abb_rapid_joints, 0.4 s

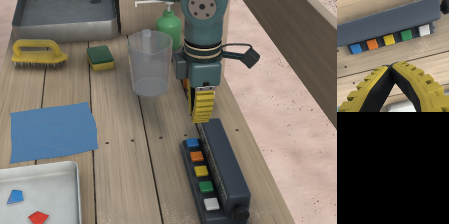R joints 22 -25 72 42 0 -89 -21, 314 -189 1039, -1 0 -100, -1 -100 0, 0. Torso joints 579. Camera 143 -867 1559, 13 80 -59, 99 -17 0
MoveAbsJ [21.5,-24.6,71.5,41.8,-0.1,-89.1,-20.9], vmax, fine, tool0;
g_MoveTo 0.0;
Set_torso [578.9];

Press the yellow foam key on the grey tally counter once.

MoveAbsJ [19.6,-16.4,59.7,34.5,0.1,-77.8,-19.1], vmax, fine, tool0;
g_MoveTo 0.1;
